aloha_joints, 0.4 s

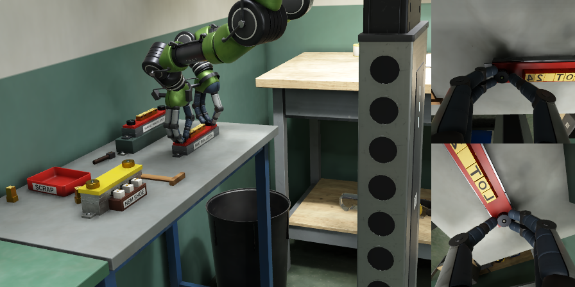R joints -9 12 64 20 -110 32, 448 -126 52, 0 0 -100, 93 -37 0, 18, tips 0 -18 145, 12 17 147, -12 17 146. L joints -16 4 74 41 -75 89, 449 47 52, 0 1 -100, -12 -99 -1, 19, tips 0 18 146, 12 -18 147, -12 -18 147. Torso joints 833. Base. Camera -351 1432 519, 43 -85 -30, -90 -43 -6
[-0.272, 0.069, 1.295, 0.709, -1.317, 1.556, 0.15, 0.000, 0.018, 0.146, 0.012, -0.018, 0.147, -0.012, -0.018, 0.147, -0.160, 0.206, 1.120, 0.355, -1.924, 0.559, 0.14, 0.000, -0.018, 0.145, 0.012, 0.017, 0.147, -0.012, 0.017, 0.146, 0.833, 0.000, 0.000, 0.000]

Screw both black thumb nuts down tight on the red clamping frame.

[-0.273, 0.044, 1.324, 0.713, -1.237, 1.649, 0.00, 0.000, -0.008, 0.132, 0.012, 0.002, 0.138, -0.012, 0.003, 0.138, -0.175, 0.226, 1.092, 0.295, -1.954, 0.455, 0.00, 0.000, 0.006, 0.132, 0.012, -0.006, 0.136, -0.012, -0.004, 0.137, 0.833, 0.000, 0.000, 0.000]
